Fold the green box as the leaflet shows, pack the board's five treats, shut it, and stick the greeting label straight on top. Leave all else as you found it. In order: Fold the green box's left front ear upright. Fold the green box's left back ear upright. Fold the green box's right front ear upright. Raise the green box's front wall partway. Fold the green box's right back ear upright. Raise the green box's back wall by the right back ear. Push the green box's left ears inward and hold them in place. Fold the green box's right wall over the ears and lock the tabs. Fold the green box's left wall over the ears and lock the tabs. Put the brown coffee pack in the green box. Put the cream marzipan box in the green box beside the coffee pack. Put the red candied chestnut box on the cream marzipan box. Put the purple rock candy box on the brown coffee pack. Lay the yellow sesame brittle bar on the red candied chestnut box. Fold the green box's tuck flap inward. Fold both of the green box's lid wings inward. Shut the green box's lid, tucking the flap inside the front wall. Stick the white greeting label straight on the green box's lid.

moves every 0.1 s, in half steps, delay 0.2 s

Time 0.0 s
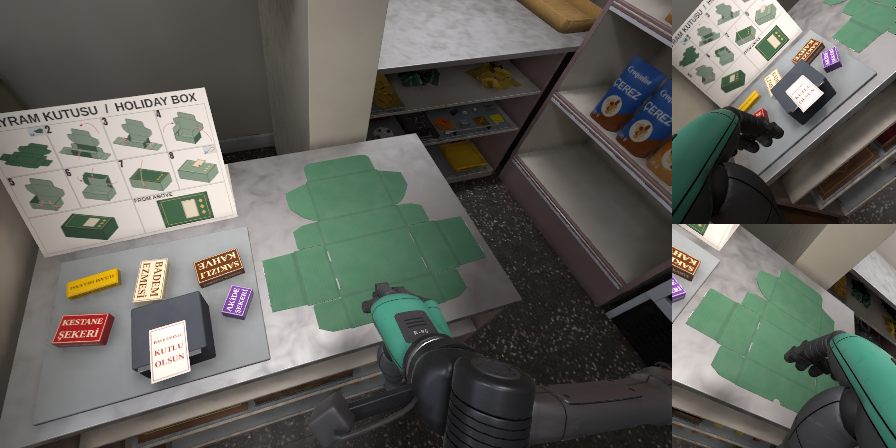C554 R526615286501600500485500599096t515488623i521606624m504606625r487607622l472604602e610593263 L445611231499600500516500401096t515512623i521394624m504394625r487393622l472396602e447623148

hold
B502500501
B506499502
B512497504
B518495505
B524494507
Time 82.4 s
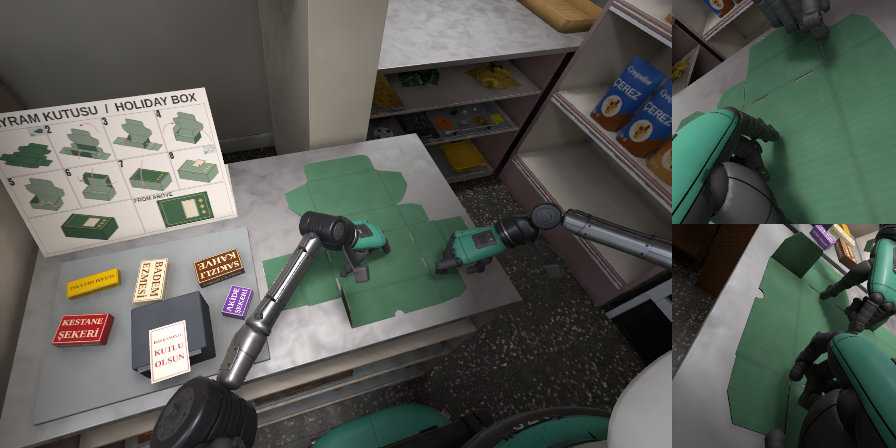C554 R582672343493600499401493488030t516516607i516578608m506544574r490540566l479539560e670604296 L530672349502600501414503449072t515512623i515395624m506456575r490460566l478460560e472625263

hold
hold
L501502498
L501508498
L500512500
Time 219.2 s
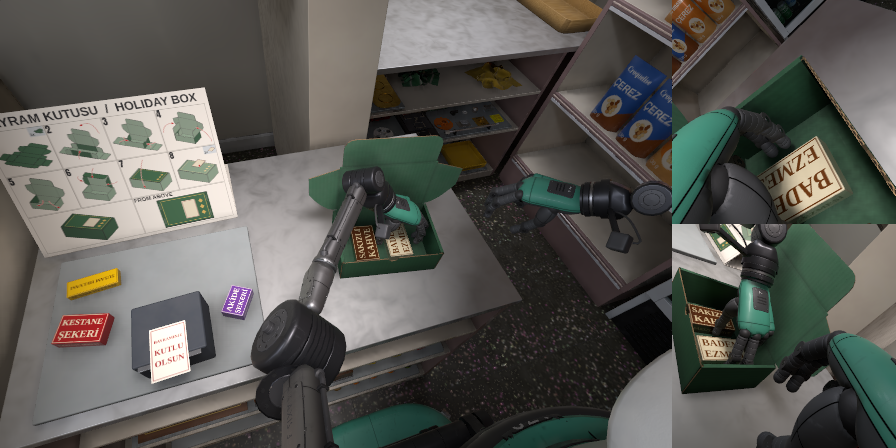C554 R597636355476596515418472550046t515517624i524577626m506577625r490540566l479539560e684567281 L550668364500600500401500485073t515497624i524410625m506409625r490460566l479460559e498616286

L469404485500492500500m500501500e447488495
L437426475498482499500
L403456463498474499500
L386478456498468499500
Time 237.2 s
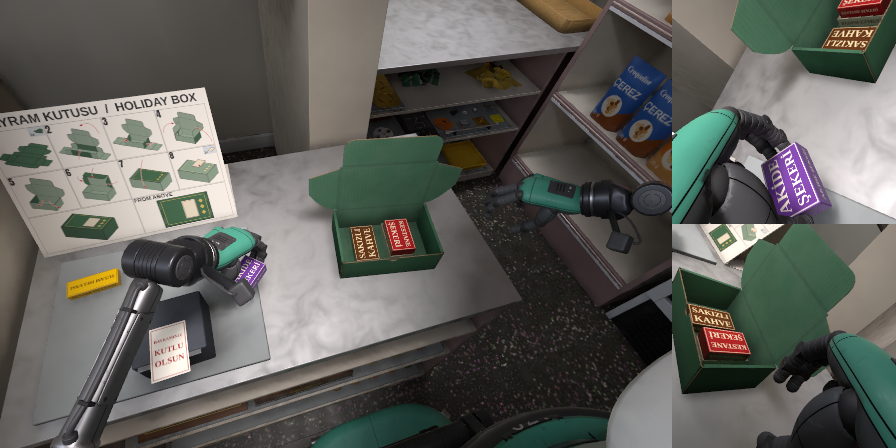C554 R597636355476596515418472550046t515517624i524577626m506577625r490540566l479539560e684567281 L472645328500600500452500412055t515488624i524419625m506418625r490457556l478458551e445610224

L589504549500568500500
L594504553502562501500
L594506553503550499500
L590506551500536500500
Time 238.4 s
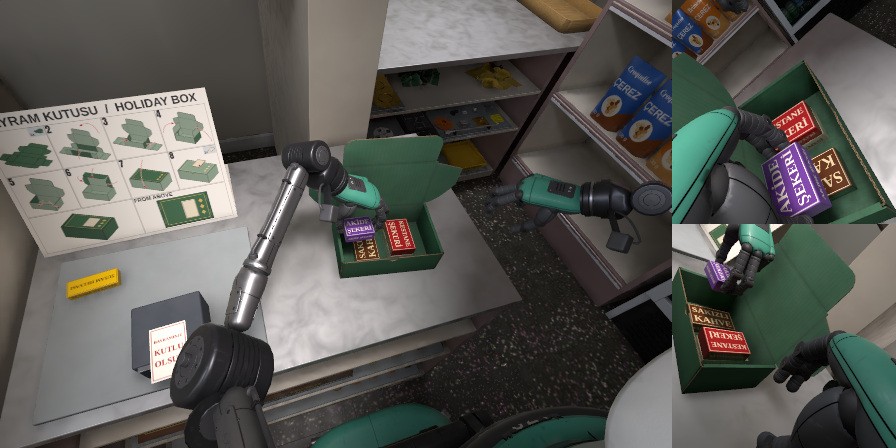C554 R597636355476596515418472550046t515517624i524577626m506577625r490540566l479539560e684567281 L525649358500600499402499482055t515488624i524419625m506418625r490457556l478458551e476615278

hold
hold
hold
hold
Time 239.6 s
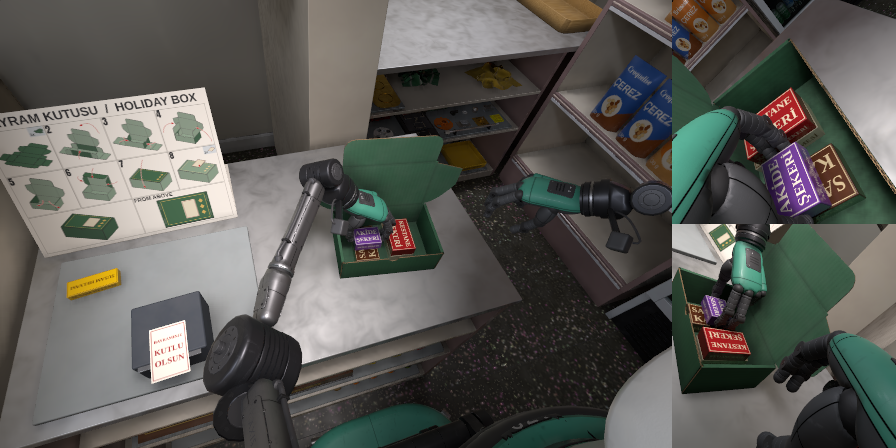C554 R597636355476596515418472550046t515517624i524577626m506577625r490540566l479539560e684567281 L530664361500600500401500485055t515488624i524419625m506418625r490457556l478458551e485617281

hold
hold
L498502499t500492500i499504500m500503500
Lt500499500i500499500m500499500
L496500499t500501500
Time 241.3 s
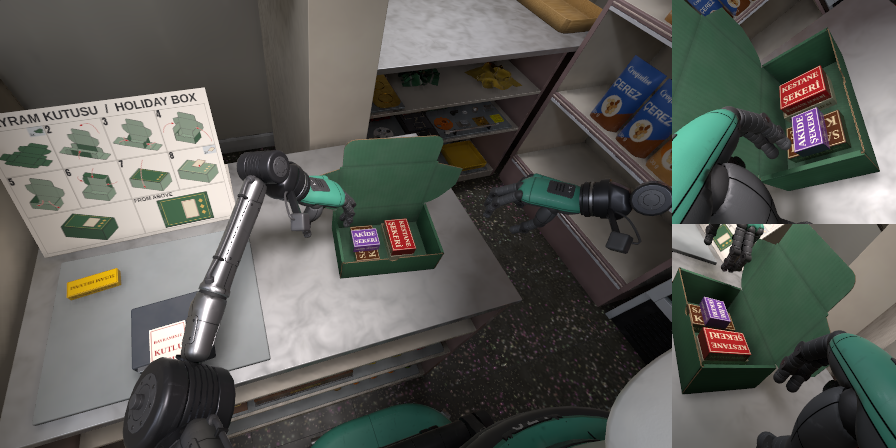C554 R597636355476596515418472550046t515517624i524577626m506577625r490540566l479539560e684567281 L503646354500600500412500453069t515495625i524412625m506411626r490458563l478460558e464616266

L370498473500452500500r500501501
L369500475499452502500
L369502475499452502500r500501501
L369500475498450499500
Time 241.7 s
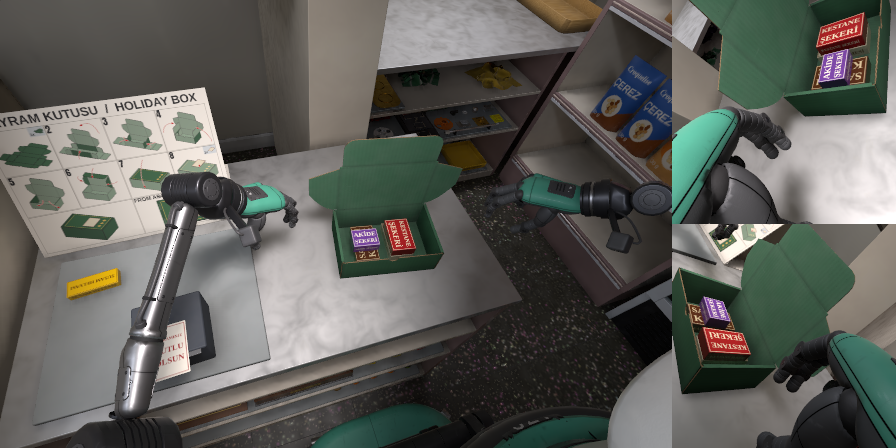C554 R597636355476596515418472550046t515517624i524577626m506577625r490540566l479539560e684567281 L473645347500600500436501423069t515495625i524412625m506411626r490459565l478461559e451614248

L369502475498450499500
L368502477500450500500
L368502477499450502500
L369502475499450502500
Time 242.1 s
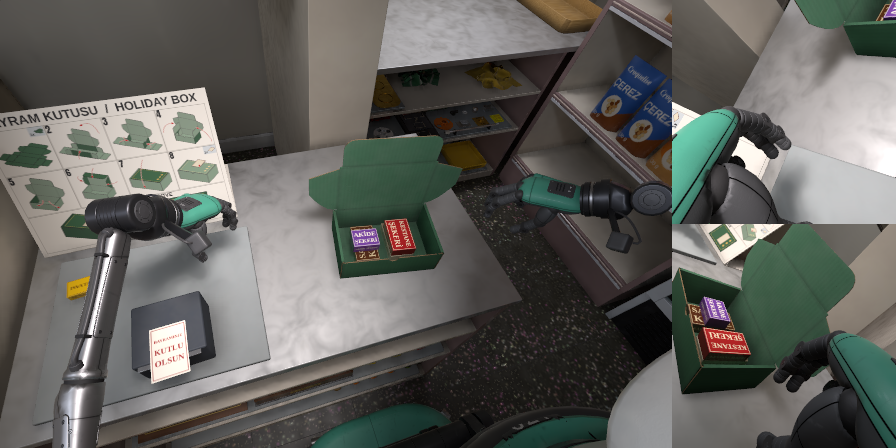C554 R597636355476596515418472550046t515517624i524577626m506577625r490540566l479539560e684567281 L450645343501600500462500407069t515495625i524412625m506411626r490460566l478460559e447612240

L371502476499452502500
L371502476499452502500
L375504477499454502500
L388516482502458501500
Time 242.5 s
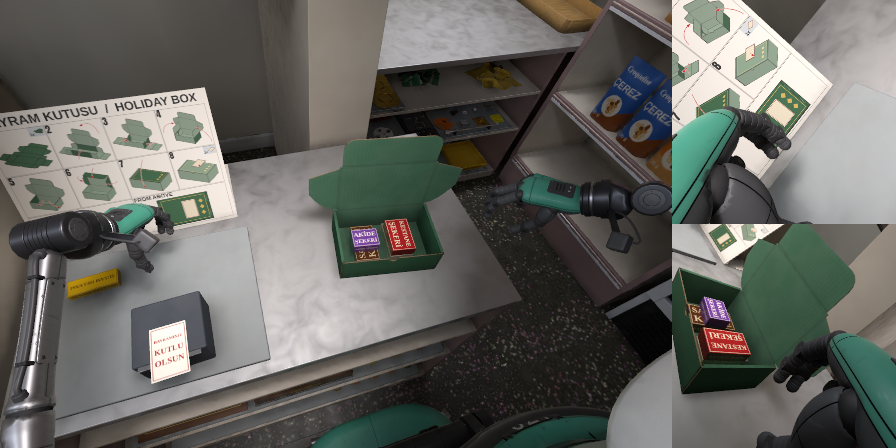C554 R597636355476596515418472550046t515517624i524577626m506577625r490540566l479539560e684567281 L423645338501600500496500400069t515495625i524412625m506411626r490460566l478460559e444608235

L405532483500464500500
L426544488499472502500
L444552492499480502500
L454554493499484502500
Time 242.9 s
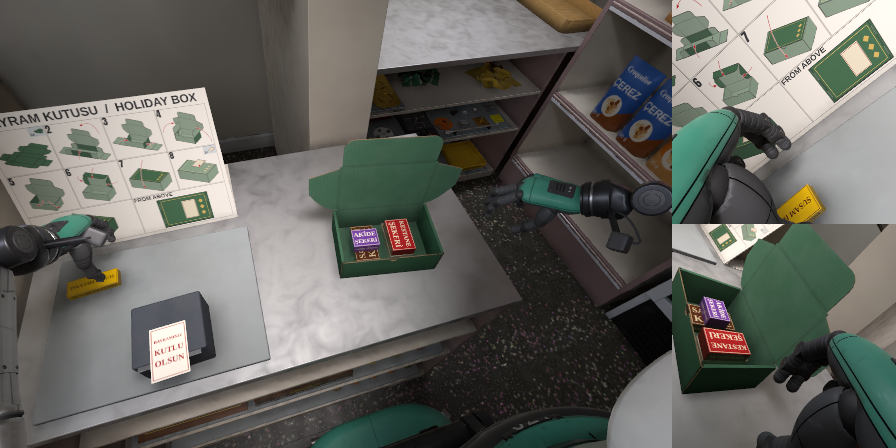C554 R597636355476596515418472550046t515517624i524577626m506577625r490540566l479539560e684567281 L399648333501600500526500403069t515495625i524412625m506411626r490460566l478460559e444607236

L460552493499486502500
L476534496
L492514499501496503500
hold
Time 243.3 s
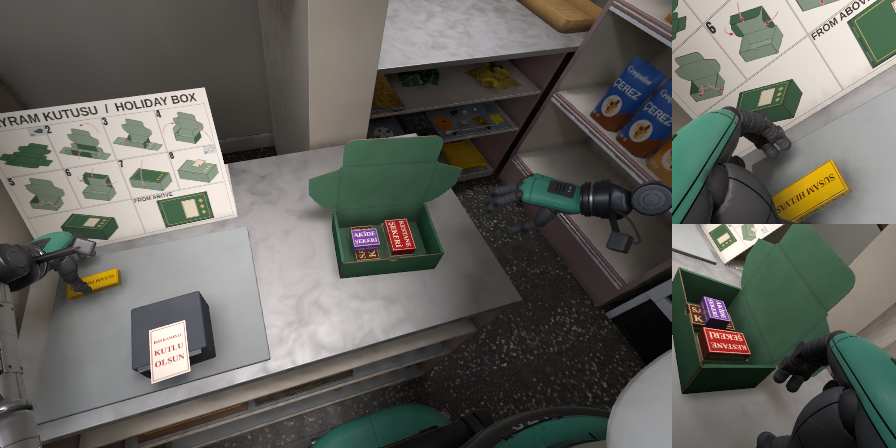C554 R597636355476596515418472550046t515517624i524577626m506577625r490540566l479539560e684567281 L389659331501600499539499408069t515495625i524412625m506411626r490460566l478460559e445608240

hold
L498506499500504500500t500498500i500503500m500503500
L496516499t500496500i500505500m500505500
L496522499500504500500t500496500i500505500m500505500
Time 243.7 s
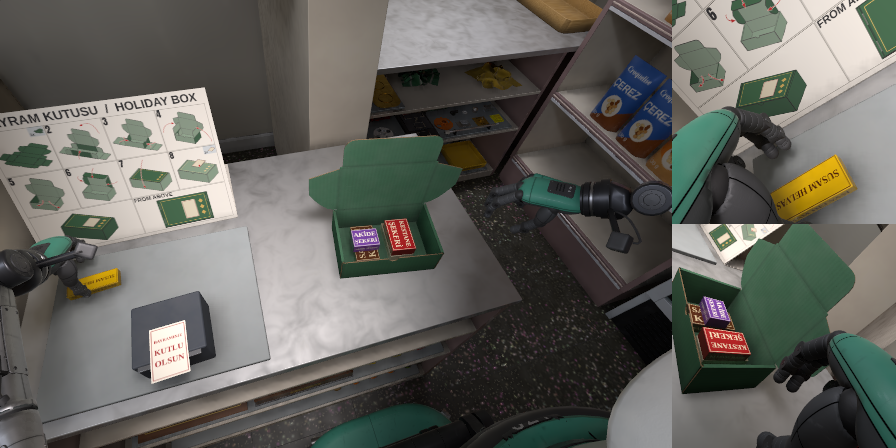C554 R597636355476596515418472550046t515517624i524577626m506577625r490540566l479539560e684567281 L388661331500600500540500408069t515495625i524412625m506411626r490460566l478460559e446609241

L498522499t500496500i500505500m500505500
L500522500t500496500
L502522501
L500518500t500490499i499505500m500505499r500499498l501500498
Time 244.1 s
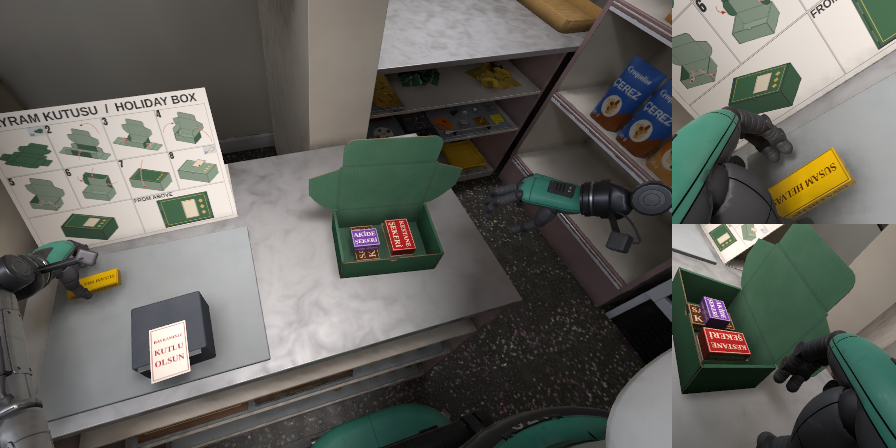C554 R597636355476596515418472550046t515517624i524577626m506577625r490540566l479539560e684567281 L387665330500600500538500407059t515491625i524417625m506417626r490460566l478460559e447610242

L500514500t500499500i500501500m500501500r500499500l501500500
Li500499500m500499500
Lr500500501
hold
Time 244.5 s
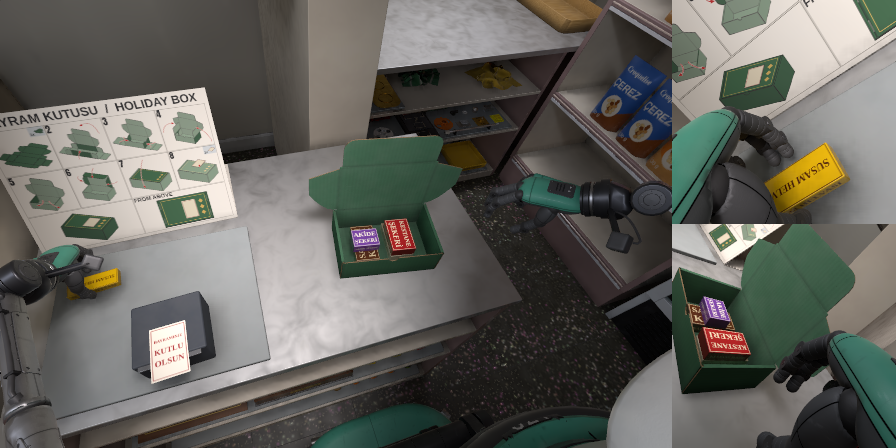C554 R597636355476596515418472550046t515517624i524577626m506577625r490540566l479539560e684567281 L387668330500600500538500407048t515484624i523421625m506421625r490459565l479460558e447611243

hold
Lt500497500i500503500m500503500
Lt500491500i500509500m500509500
Lt500487500i500512500m500512500
Lt500489500i500512500m500512500
Lt500498500i500501500m500501500
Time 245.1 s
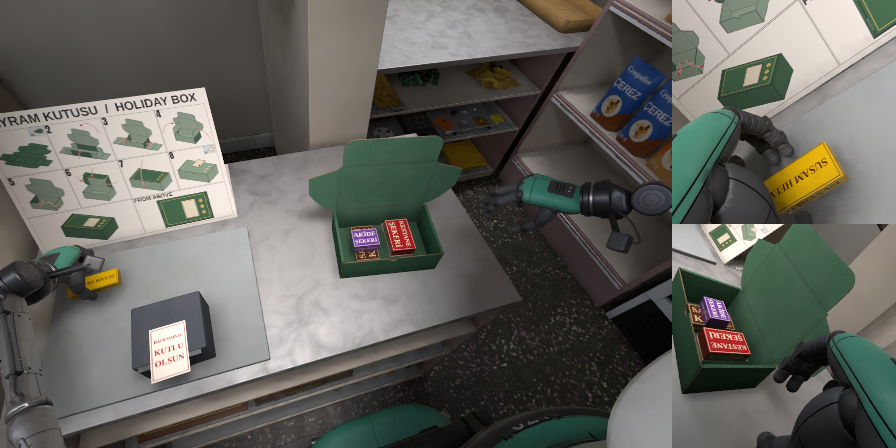C554 R597636355476596515418472550046t515517624i524577626m506577625r490540566l479539560e684567281 L387669330500600500538500407048t515484625i524422625m506422625r490459566l479460559e447611243

Lt500494498i499502499m500502498r500500499l500500499
Lt501488497i499504499m500504498r500500497l500500497
Lt501486497i499507499m500506498
Lt501487497i499508498m500507498r500500497
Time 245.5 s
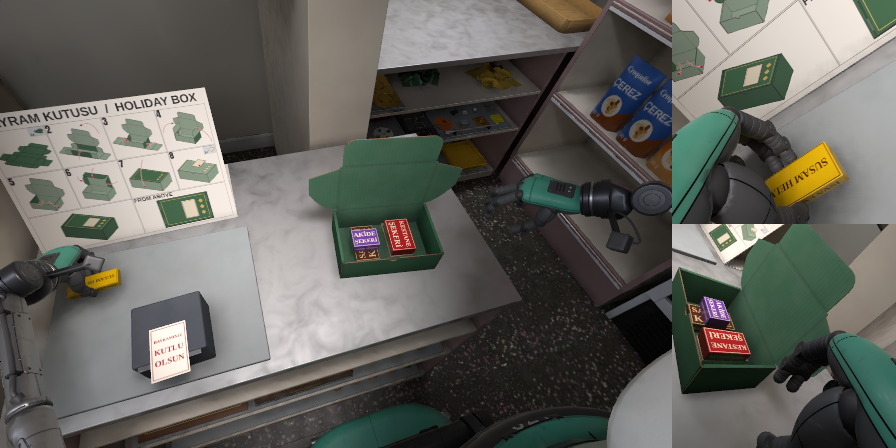C554 R597636355476596515418472550046t515517624i524577626m506577625r490540566l479539560e684567281 L387669330500600500538500407034t515478625i524429625m506429625r490459566l479460559e447611243

Lt501487497i499509498m499508498r500500497l501499498
Ll501499498
Lt501486497r500500497l500499498
hold
L500496500i500507499r500499497l500500498
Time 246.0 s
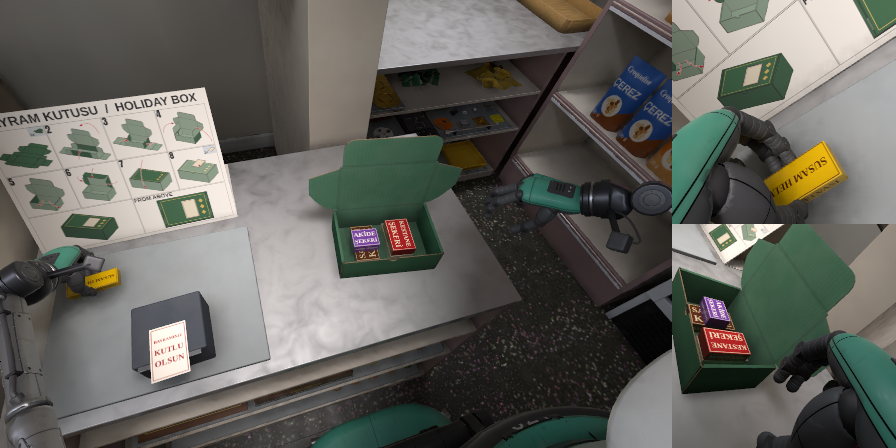C554 R597636355476596515418472550046t515517624i524577626m506577625r490540566l479539560e684567281 L387669330500600500538500407031t515477624i523430625m506430625r490460561l479459555e448611243

L500480500
L503458499500502500500r500499498l500499498
L515432501500506500500
L534418505500514500500r500499498e481478468
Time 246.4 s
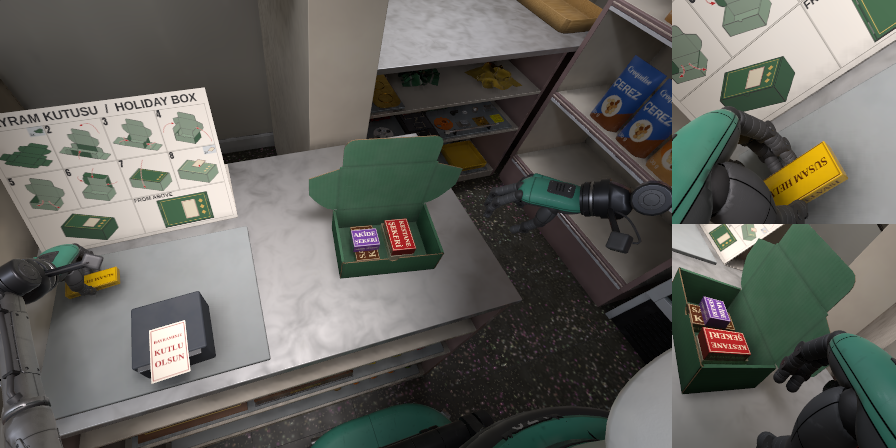C554 R597636355476596515418472550046t515517624i524577626m506577625r490540566l479539560e684567281 L387666331500600500538500407032t515477624i524430626m506430625r490459558l479459553e447611243

L571434513500526500500
L604464518500540500500
L624486520498548499500
L628490522498550499500
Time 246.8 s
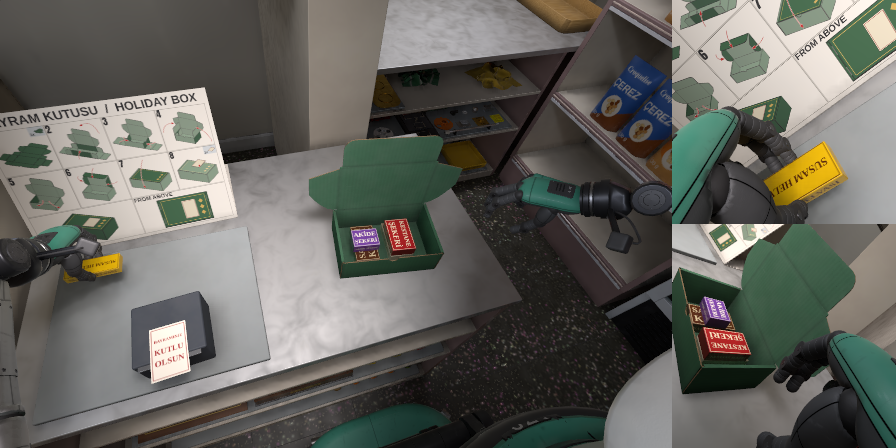C554 R597636355476596515418472550046t515517624i524577626m506577625r490540566l479539560e684567281 L397653332499600500525500403032t515477624i524430626m506430625r490458556l478458552e444607237

L630490522501550498500
L630490522501550498500
L628492522499550497500
L627490523499550497500
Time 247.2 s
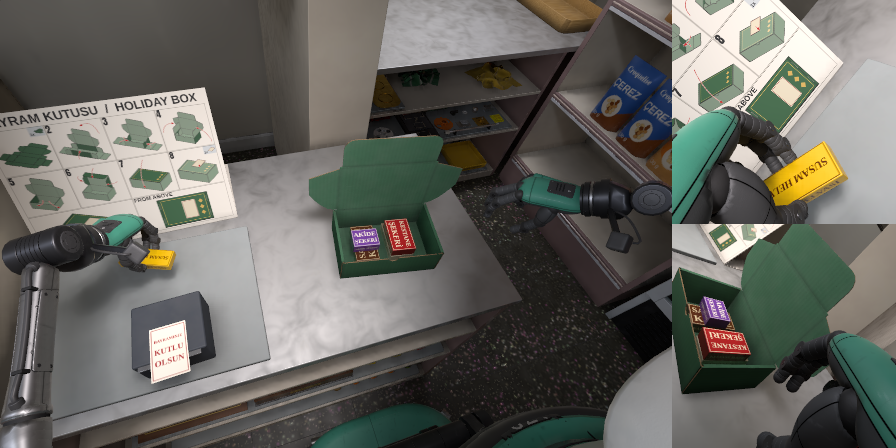C554 R597636355476596515418472550046t515517624i524577626m506577625r490540566l479539560e684567281 L423651337499600500491500400032t515477624i524430626m506430625r490458556l478458552e445610234

L629490524501550498500
L627490523500550500500
L627490523500548500500
L627488523501548498500
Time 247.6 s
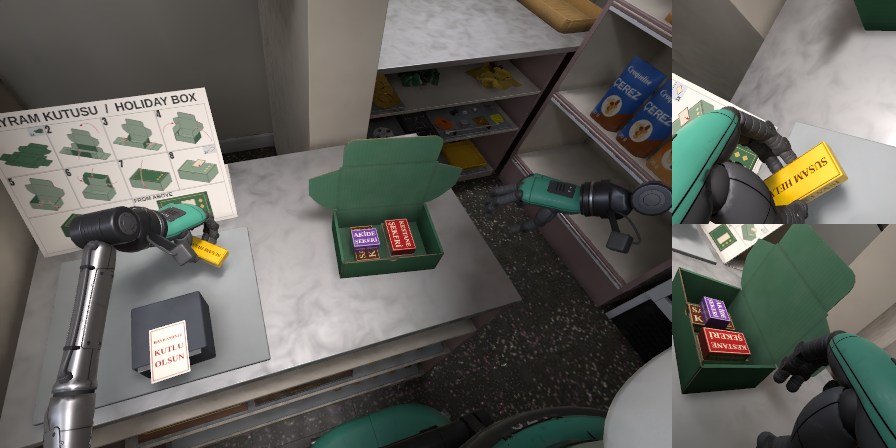C554 R597636355476596515418472550046t515517624i524577626m506577625r490540566l479539560e684567281 L448649342499600500457500410032t515477624i524430626m506430625r490458556l478458552e447613239

L625490523501548498500
L621490522500546500500
L617492522500542500500
L611496522501536498500
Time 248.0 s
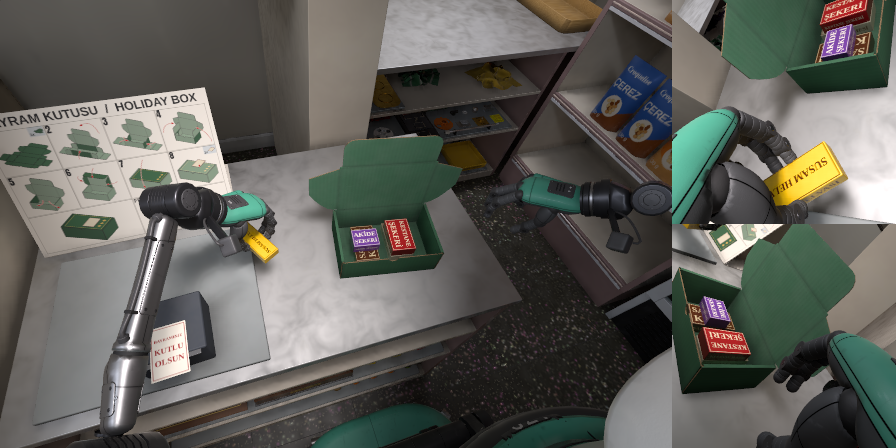C554 R597636355476596515418472550046t515517624i524577626m506577625r490540566l479539560e684567281 L474647347499600500429500429032t515477624i524430626m506430625r490458556l478458552e453616249

L605498520501530498500
L601500521500526500500
L597502520500522500500
L594504521500520500500
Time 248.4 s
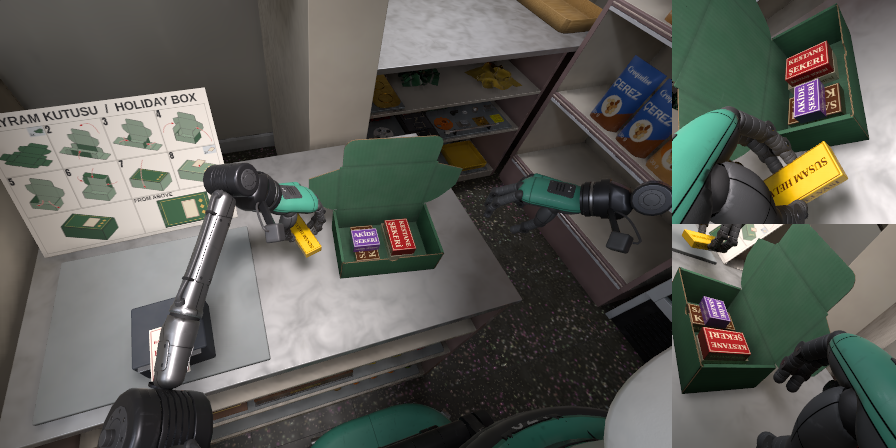C554 R597636355476596515418472550046t515517624i524577626m506577625r490540566l479539560e684567281 L497647351500600500414500449032t515477624i524430626m506430625r490458556l478458552e460617261

L593504518500520500500
L593504518500520500500
L592504520501518498500
L594504521501518498500i499508498m500506498r499499500l500500499
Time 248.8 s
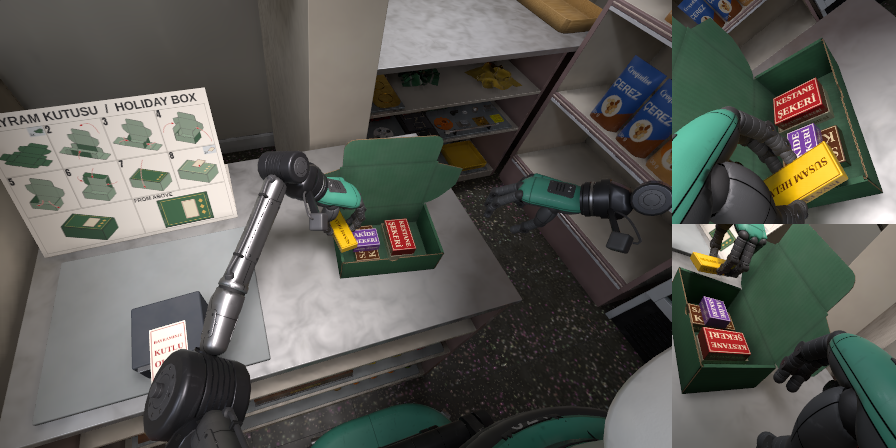C554 R597636355476596515418472550046t515517624i524577626m506577625r490540566l479539560e684567281 L519648356499600499407499464032t515477624i524430626m506430625r490458556l478458552e472617273

L594504521500520500500
L594504521502520501500
L592504520502520501500
L587504516503518499500
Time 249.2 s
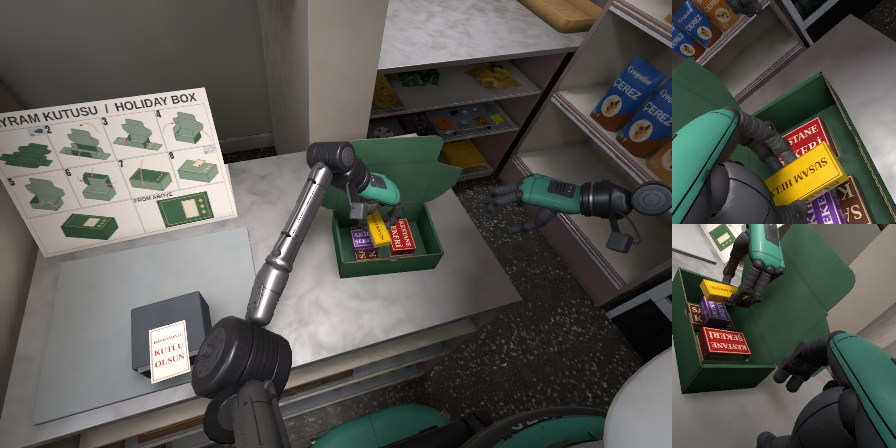C554 R597636355476596515418472550046t515517624i524577626m506577625r490540566l479539560e684567281 L535649360499600499403499476031t515477624i524430625m506430625r490457556l478458551e482616280

L558500511
L522500503500504500500
L499498502500500500500
hold
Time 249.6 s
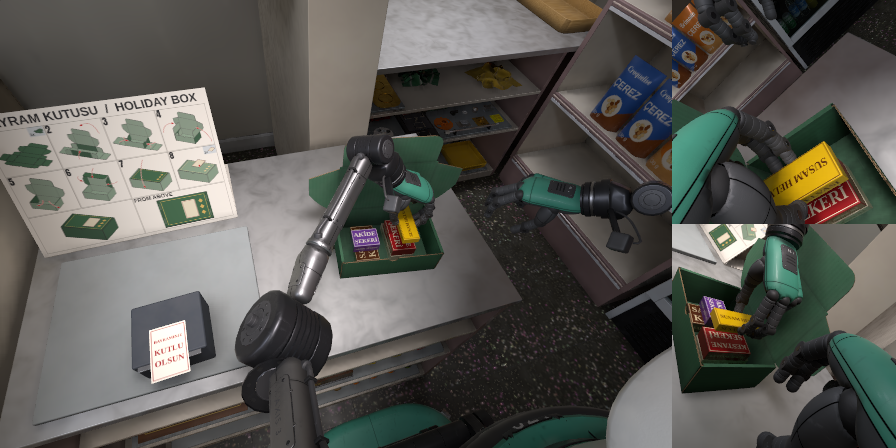C554 R597636355476596515418472550046t515517624i524577626m506577625r490540566l479539560e684567281 L550650363500600500401500485031t515477624i524430625m506430625r490457556l478458551e494612287

L498504499
L500526500e497504495
L500548500e502508494
L498546499
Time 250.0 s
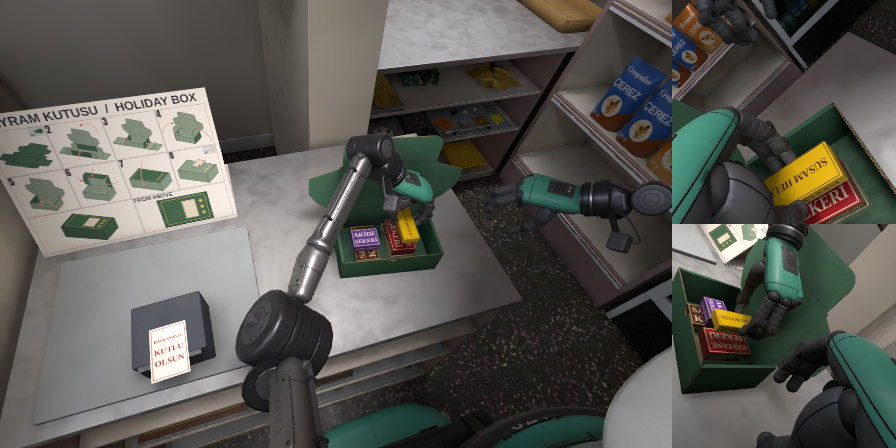C554 R597636355476596515418472550046t515517624i524577626m506577625r490540566l479539560e684567281 L550651363500600500401500485031t515477624i524431625m506430625r490457556l478458551e494612287

L501530498
L500518500
L500514500
L500508500
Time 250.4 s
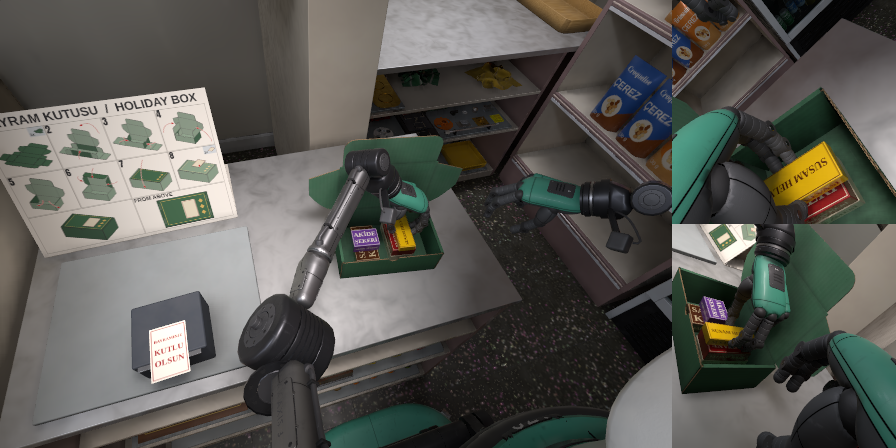C554 R597636355476596515418472550046t515517624i524577626m506577625r490540566l479539560e684567281 L550659363500600500401500485031t515477624i524431625m506430625r490457556l478458551e495613286

hold
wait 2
Rt515506501i501510500m500505501r500500502
Rt541528493i502531495m500517502r499500516l500500504
Rt552550477i503552482m499551495r496526548l496508530
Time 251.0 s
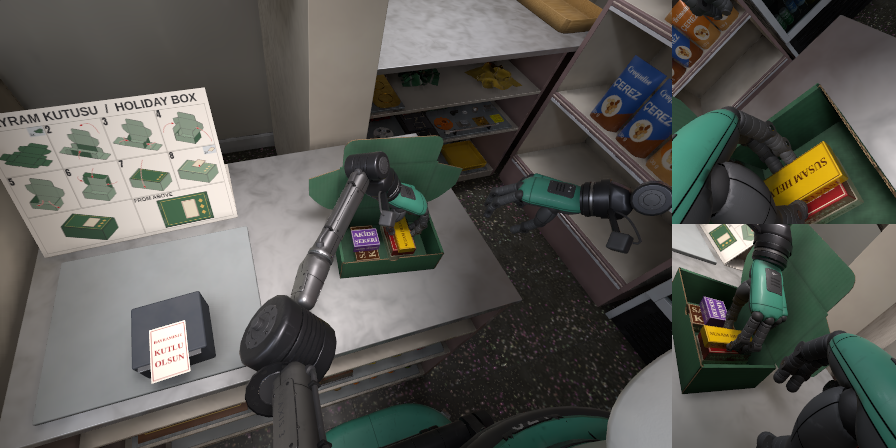C554 R597636355476596515418472550046t515517624i524577626m506577625r490540566l479539560e684567281 L550660363500600500401500485031t515477624i524431625m506430625r490457556l478458551e496614286

Rt537565460i502549477m498566480r493577547l487542544
Rt505562455m498553476r493598517l479577524
Rt486542470r496575488l482571499
Rt489519485i500508492m500509491l495544482
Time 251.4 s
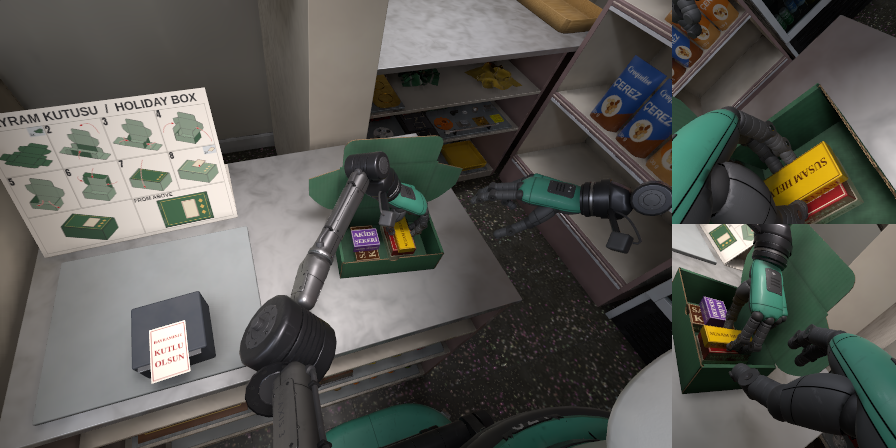C554 R597636355476596515418472550047t573573596i527632608m505637617r485587621l469559601e684567281 L550660363500600500401500485031t515477624i524431625m506430625r490457556l478458551e495614286

Rt492507496m500504496r500510491l501511491
Rt495502500r500506494l502506494 Lt501489498i499506499m500504499
Lt500496500i500502500m500502500
Rt498501500r500503497 Lt500501500i500499500m500499500
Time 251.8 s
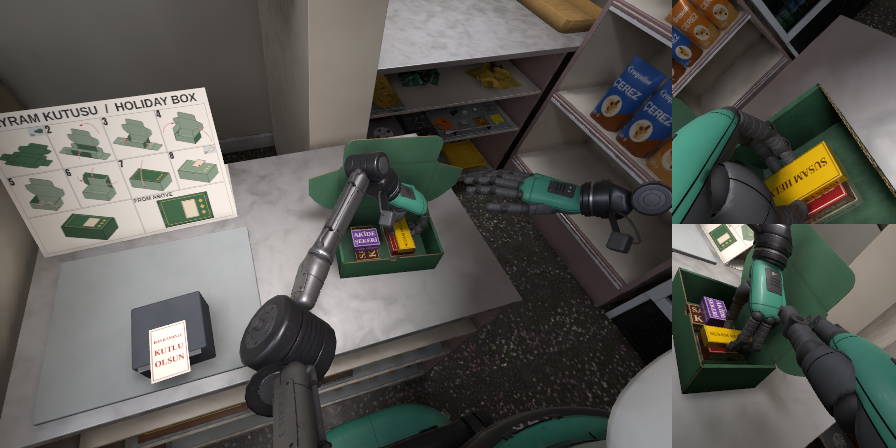C554 R597636355476596515418472550030t559603574i527643598m504653602r483640602l460619589e684567281 L550660363500600500401500485031t515477624i524431625m506430625r490457556l478458551e495614286

Lt500501500i500499500m500499500
Rr500501499 Lt500502500i500498500m500498500
Lt500502500i500497500m500497500
Rt501500500 Lt500505500i500494500m500494500r500501501l500501501
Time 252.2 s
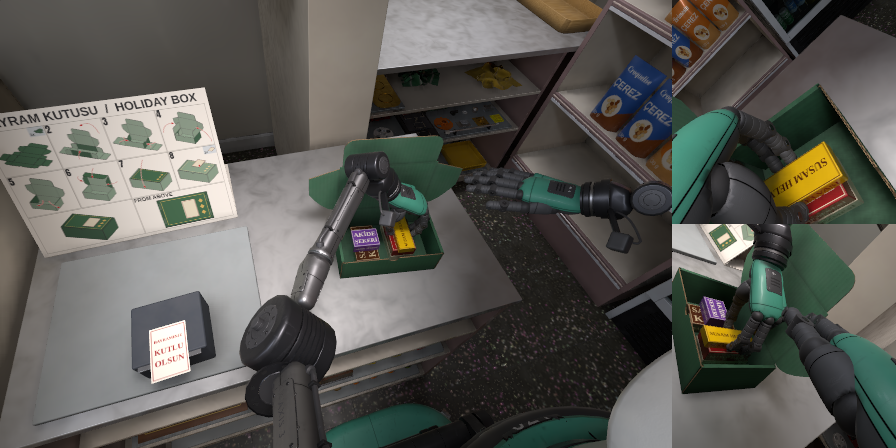C554 R597636355476596515418472550029t556604574i527643597m504653602r483644598l460623586e684567281 L550660363500600500401500485035t515479625i524429626m506429625r490457556l478458551e495614286

Lt500507500i500492500m500492500r500500503
Lr500501504l501502505
Lr500503504l501501504
Rt498500501 Lr500502506l501501506
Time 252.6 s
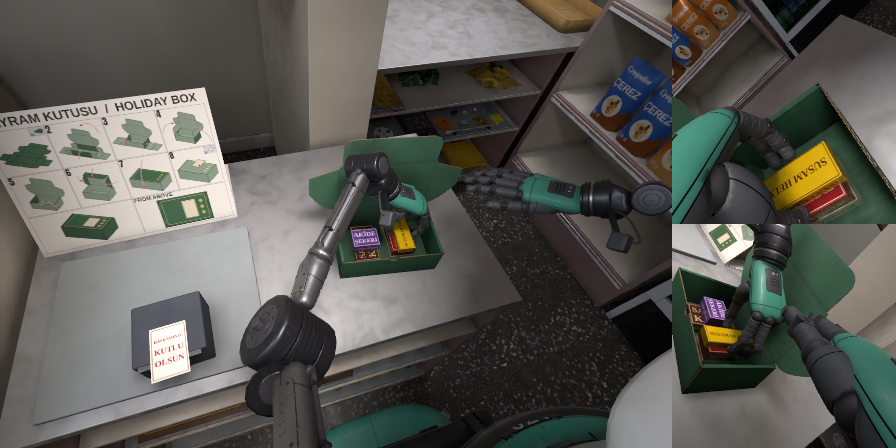C554 R597636355476596515418472550030t557604574i527643597m504653602r483644597l460623586e684567281 L550660363500600500401500485045t515483625i524423626m506423625r490458557l478459551e495614286

hold
Ll501501504
Rt499501500 Lr500500502l500500502
R496498499 L498498499
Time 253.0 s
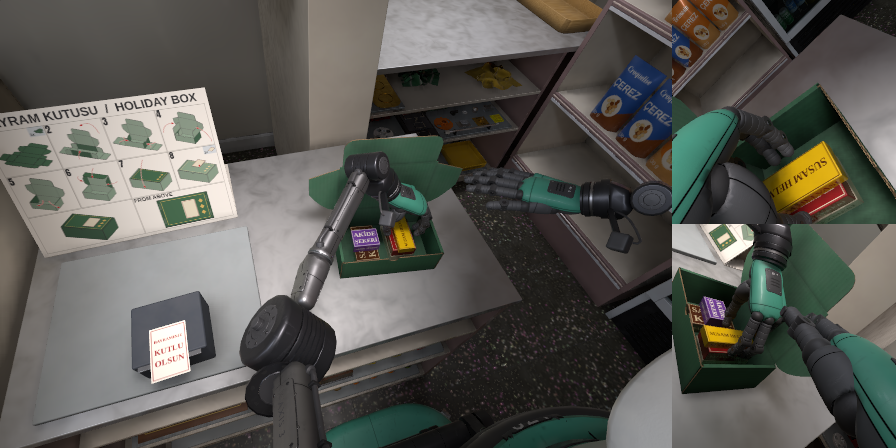C554 R597636355476596515418472550030t557603575i527643597m504653602r483644597l460623586e684567281 L550660363500600500401500485052t515486625i524420626m506420625r490460564l479461558e495614286

R482486498499502502500 L496486499
R465472499499506504500t501500500 L487472496
R454466497498508506500t499501500 L454458485
R453464497500506506500 L420452475
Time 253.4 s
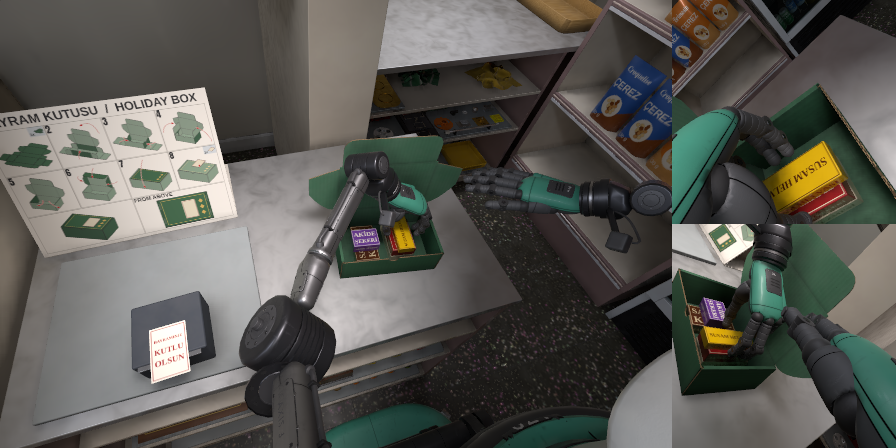C554 R596635355476596515418471550030t556604574i527643597m504653602r483644597l460623586e684567282 L550660363500600500401500485052t515487625i524420626m506420625r490460566l478461560e495614286

R453464497500506506500t501500500 L401448469
R453464497500508506500t499500500 L398446470501500498500
R454466497500508506500 L396450470501496490500
R454466497500506506500 L394454469502490482500
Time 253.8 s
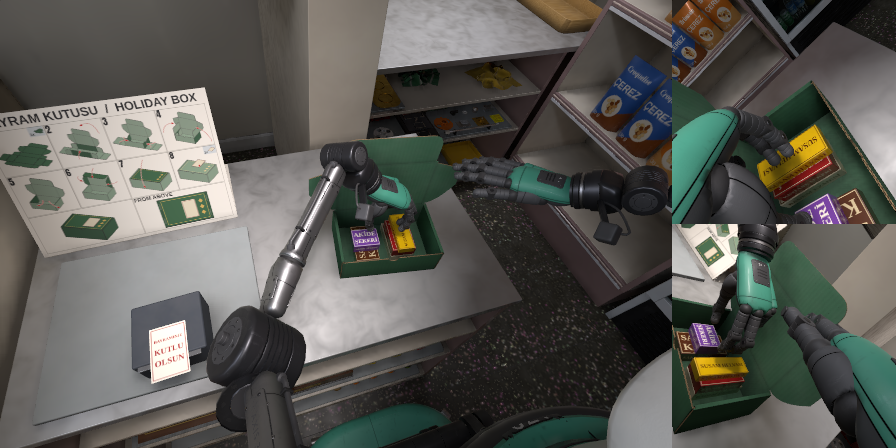C554 R586628355473595515422469554030t557604574i527643597m504653602r483644597l460623586e683572284 L536650359500600500401500485052t515487625i524420626m506420625r490460566l478461560e484614282

R454464497499506508500 L391456468504486476500
R453464497499508508500 L388458469505484472500
R454464497500508506500 L388458469506484468500e442506434
R458466499498506506500 L396462471506484468500
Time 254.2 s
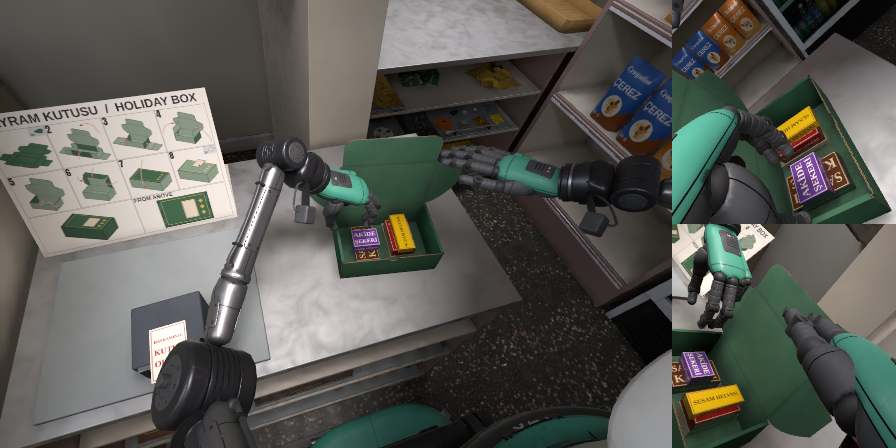C554 R577621354469594516427465558030t555604574i527643597m504653602r483644597l460623586e681582288 L516640353510599504403511479052t515487625i524420626m506420625r490460566l478461560e470616272

R473478499499504504500 L432474482503490480500
L473492493501496492500
hold
hold
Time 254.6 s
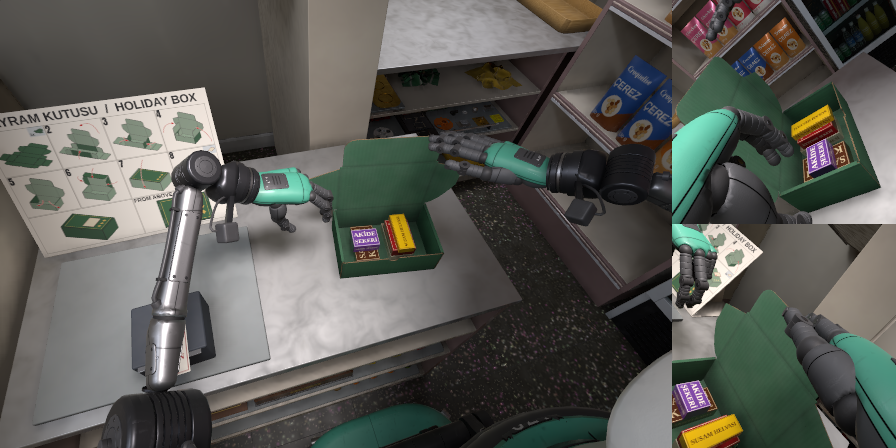C554 R568615354466592517431463562030t555604574i527643597m504653602r483644597l460623586e676593293 L496633348529595510409530471052t515487625i524420626m506420625r490460566l478461560e460617260

hold
hold
R499500497
hold
